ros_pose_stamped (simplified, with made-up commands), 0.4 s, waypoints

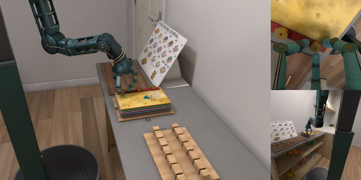R 351 -252 76, -1 0 -100, -95 31 1, 34, tips 0 -25 152, 22 13 152, -22 13 152. Base. Camera -73 -1148 630, 42 76 -49, 88 -48 0
pose: {position: {x: 0.3509, y: -0.2518, z: 0.0757}, orientation: {x: 0.587, y: -0.810, z: -0.004, w: 0.004}}
gripper: {position: 0.0337}
thumb: {thumb_x: 0.0000, thumb_y: -0.0247, thumb_z: 0.1522}
index: {index_x: 0.0219, index_y: 0.0127, index_z: 0.1524}
middle: {middle_x: -0.0219, middle_y: 0.0127, middle_z: 0.1523}
base: {forward: 0.0000, left: 0.0000, turn_left: 0.000}

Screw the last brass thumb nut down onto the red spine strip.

pose: {position: {x: 0.3527, y: -0.2528, z: 0.0757}, orientation: {x: 0.798, y: -0.602, z: -0.001, w: 0.001}}
gripper: {position: 0.0166}
thumb: {thumb_x: 0.0000, thumb_y: -0.0213, thumb_z: 0.1524}
index: {index_x: 0.0158, index_y: 0.0093, index_z: 0.1527}
middle: {middle_x: -0.0166, middle_y: 0.0098, middle_z: 0.1525}
base: {forward: -0.0001, left: 0.0000, turn_left: 0.000}
